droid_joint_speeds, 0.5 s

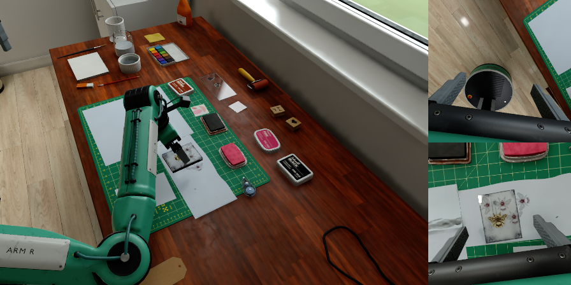R joints 39 62 -29 98 52 -96 58, 603 -538 69, 25 -23 -94, -65 -76 1, 110. L joints 115 12 -93 79 -66 97 -112, 587 -22 324, 0 0 -100, 0 -100 0, 110. Torso joints 503. Camera 29 -838 746, 66 21 -72, 31 -95 0

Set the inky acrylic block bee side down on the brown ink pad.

[-0.09, -0.06, -0.04, -0.14, -0.08, 0.18, -0.05, 0.09, 0.00, 0.00, 0.00, 0.00, 0.00, 0.00, 0.00, 0.00, 0.000]
